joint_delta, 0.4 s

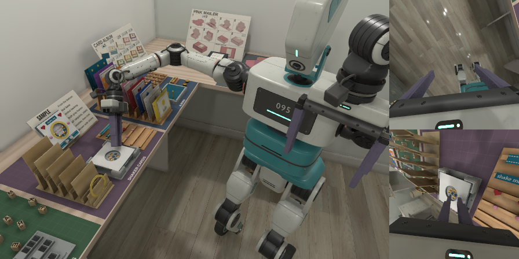R joints 54 91 -58 85 -55 64 47, 473 -481 911, 43 47 -77, -74 -31 -60, 20. L joints 156 27 -125 80 -36 104 -139, 399 187 1219, 0 0 -100, 0 -100 0, 128. Torso joints 310. Base. Camera 874 231 1603, -61 -49 -62, -65 75 4

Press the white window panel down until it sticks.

R497501497501503494496500 B500500500
